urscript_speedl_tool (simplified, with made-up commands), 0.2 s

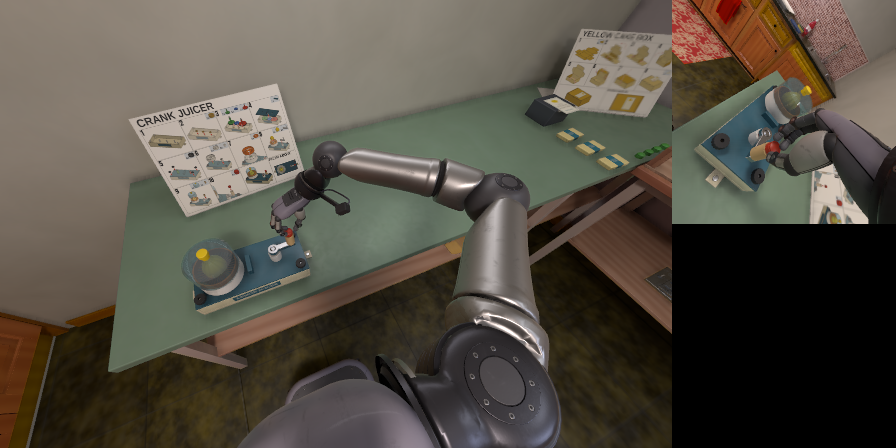R -110 477 320, -8 100 0, -93 -7 -37, 13, tips 13 27 104, 20 54 105, 5 49 102, -8 34 53. Base. Head -22 55. Camera 630, 0 82 57, 100 0 0

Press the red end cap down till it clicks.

speedl(in_tool([0.000, 0.000, 0.000, 0.00, 0.00, 0.00]), a=5)
rq_move(151)
set_thumb([0.001, -0.009, -0.001])
set_index([0.000, 0.007, -0.001])
set_middle([-0.003, 0.026, 0.002])
set_ring([0.000, 0.000, 0.000])
set_base([0.000, 0.000, 0.00])
set_head([0.00, 0.00])
